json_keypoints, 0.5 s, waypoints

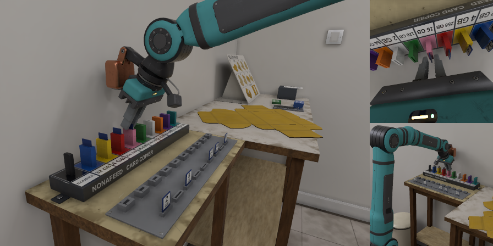R 774 44 89, 50 0 -87, -1 100 0, 16. Camera 415 482 258, 41 -87 -29, -90 -44 4
{"arm": {"points": [714.2, 43.8, 192.7, 774.2, 26.0, 88.7, 774.0, 61.9, 88.7]}}

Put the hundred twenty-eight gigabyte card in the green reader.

{"arm": {"points": [711.5, 47.8, 219.0, 769.4, 24.8, 114.9, 772.4, 60.5, 114.9]}}
